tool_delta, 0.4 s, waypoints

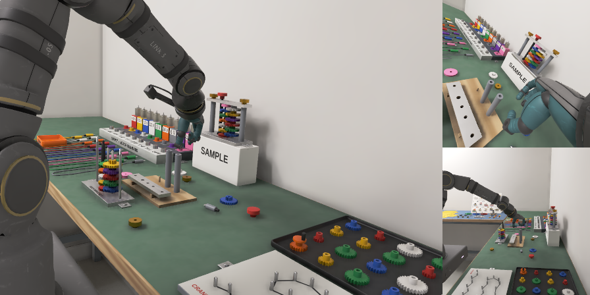R -72 199 880, -21 96 16, 45 -5 89, 15, tips 14 20 90, 14 59 92, 5 37 62. Base. Camera 333, 1 22 98, 100 -7 0

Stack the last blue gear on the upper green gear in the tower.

R369553572513502452501t500500500i500500500m500500500 B500500500
